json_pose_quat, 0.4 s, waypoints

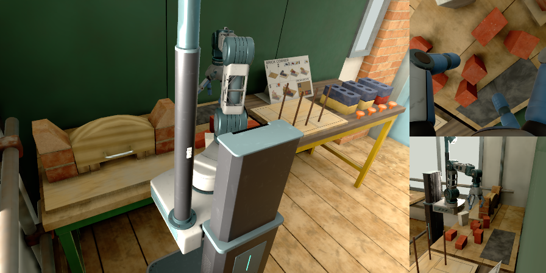R 434 -252 235, -1 1 -100, 100 0 -1, 76, tips 0 -47 158, 124 0 138, 0 47 158, -124 0 138. Base. Camera -562 424 783, 71 -45 -55, -50 -86 7
{"arm": {"position": [0.434, -0.252, 0.235], "rotation": [0.004, -0.707, -0.708, 0.000], "gripper": 0.076, "thumb": [0.000, -0.047, 0.158], "index": [0.124, 0.000, 0.138], "middle": [0.000, 0.047, 0.158], "ring": [-0.124, 0.000, 0.138]}, "base": [0.000, 0.000, 0.000]}

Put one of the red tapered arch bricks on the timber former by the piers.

{"arm": {"position": [0.477, -0.308, 0.107], "rotation": [-0.001, -0.704, -0.710, 0.000], "thumb": [0.000, -0.047, 0.157], "index": [0.124, 0.000, 0.137], "middle": [0.000, 0.046, 0.158], "ring": [-0.124, 0.000, 0.137]}}
